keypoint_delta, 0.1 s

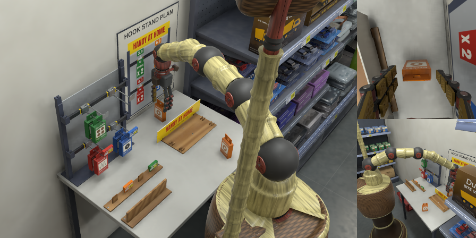R -9 1349 1645, 0 100 -1, -70 0 71, 77. Camera 1447, 4 66 75, 100 -6 0

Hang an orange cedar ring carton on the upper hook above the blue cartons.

R500519499494501508505500498
